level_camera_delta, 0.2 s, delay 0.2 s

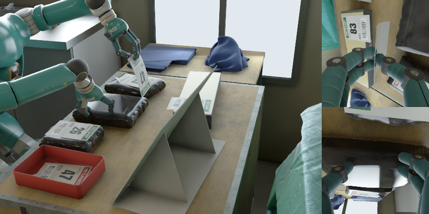R -235 648 1267, 13 86 50, -98 6 16, 70, tips 0 -44 145, 12 43 147, -12 43 147. L -110 487 1373, 52 84 -16, -80 54 25, 0, tips 0 6 145, 12 -6 146, -12 -6 146. Base. Camera 713, -1 45 89, 100 3 0

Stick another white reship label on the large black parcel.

R500521501498501501503t500499500i500494500m500507501 L452531469501501506500t500488493i500509496m500509495 B500500500
